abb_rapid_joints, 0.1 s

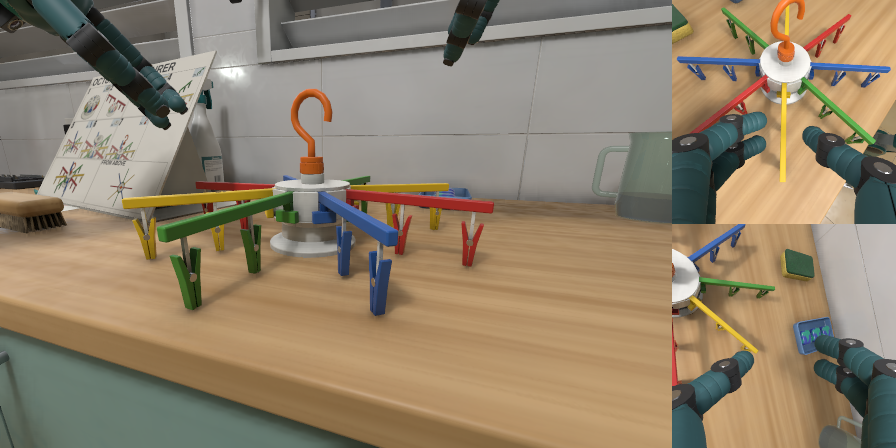R joints 115 70 -60 115 76 -84 96, 562 -135 1115, 64 13 -76, 73 -43 53, 51, tips 0 -35 145, 12 34 146, -12 34 146. L joints 91 88 -53 113 119 -59 64, 494 163 1039, 21 -62 -75, -95 -32 0, 30, tips 0 25 145, 12 -23 146, -12 -23 147. Torso joints 420. Base. Head 0 14. Camera 194 0 1001, 97 0 -25, 0 -100 0
T_ROB_R: MoveAbsJ [114.5,70.3,-60.0,115.1,76.5,-83.6,96.0], vmax, fine, tool0;
T_ROB_R: g_MoveTo 51.2;
T_ROB_R: Set_thumb [0.0,-34.6,144.7];
T_ROB_R: Set_index [11.5,33.9,146.4];
T_ROB_R: Set_middle [-11.5,33.6,146.1];
T_ROB_L: MoveAbsJ [91.1,88.0,-53.2,113.3,118.9,-59.2,64.1], vmax, fine, tool0;
T_ROB_L: g_MoveTo 30.3;
T_ROB_L: Set_thumb [0.0,24.6,145.1];
T_ROB_L: Set_index [11.5,-22.6,146.5];
T_ROB_L: Set_middle [-11.5,-23.0,146.6];
Set_torso [419.5];
Set_base [0.0,0.0,0.0];
Set_head [0.0,14.3];

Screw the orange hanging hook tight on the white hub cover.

Stop;
